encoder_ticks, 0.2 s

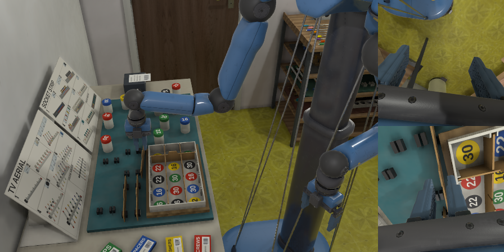R joints 30 11 92 0 -102 -87, 443 -429 103, 0 0 -100, -83 55 0, 21. L joints -3 -45 138 0 -93 0, 170 211 117, 0 0 -100, 5 100 0, 94. Torso joints 831. Base. Camera 885 564 1042, -44 -65 -62, -81 58 -3
2393,2169,3091,2046,884,1062,21,2014,1539,3614,2049,988,2047,94,831,0,0,2048

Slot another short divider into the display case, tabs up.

2392,2168,3071,2046,905,1063,21,2014,1539,3614,2049,988,2047,94,831,0,0,2048
